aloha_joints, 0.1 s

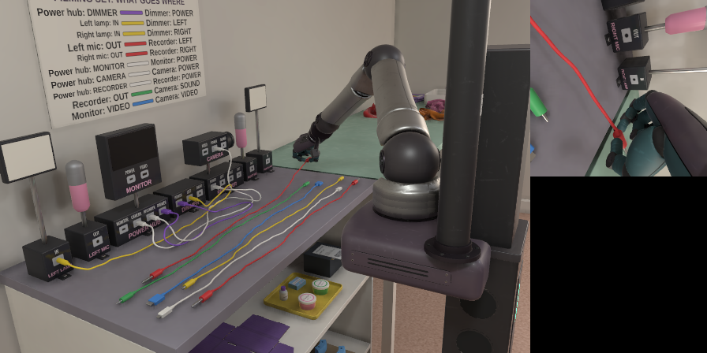R joints 61 61 24 67 -1 6 -79, 575 -538 60, 8 -62 -78, 99 14 -1, 2, tips 18 34 106, 18 58 108, 6 44 65, -10 41 58, -22 41 53. Torso joints 622. Base. Camera -188 905 519, 53 -80 -30, -84 -54 -5
[1.069, 1.066, 0.411, 1.171, -0.026, 0.106, -1.374, 0.02, 0.018, 0.034, 0.106, 0.018, 0.058, 0.108, 0.006, 0.044, 0.065, -0.010, 0.041, 0.058, -0.022, 0.041, 0.053, 0.622, 0.000, 0.000, 0.000]

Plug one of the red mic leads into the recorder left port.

[1.206, 0.992, 0.631, 1.220, -0.025, 0.285, -1.609, 0.00, 0.018, 0.042, 0.102, 0.020, 0.049, 0.103, 0.006, 0.044, 0.063, -0.010, 0.041, 0.057, -0.021, 0.042, 0.051, 0.623, 0.000, 0.000, 0.000]
